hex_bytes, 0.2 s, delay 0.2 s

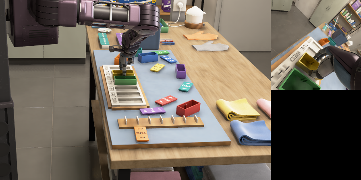R -13 706 1771, 0 100 0, -15 0 99, 35, tips 13 15 105, 20 62 106, 6 63 106, -9 36 47, -18 35 43. Base. Camera 773, 2 41 91, 100 -5 0

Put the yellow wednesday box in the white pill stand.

80080080080080080090F7F371C82680B87181180487181B800800800800800800800800800
